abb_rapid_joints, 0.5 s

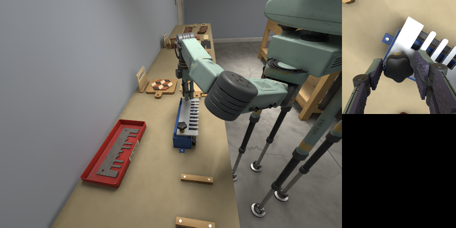R joints -23 110 73 122 65 93 78, 498 -258 133, 0 0 -100, 3 100 0, 47. Torso joints 618. Base. Camera 776 344 565, -22 -73 -65, -93 36 -8
MoveAbsJ [-22.5,109.7,73.5,122.3,64.7,92.9,78.5], vmax, fine, tool0;
g_MoveTo 47.2;
Set_torso [617.9];
Set_base [0.0,0.0,0.0];

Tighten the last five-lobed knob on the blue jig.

MoveAbsJ [-22.9,110.7,74.0,122.3,64.0,91.8,15.5], vmax, fine, tool0;
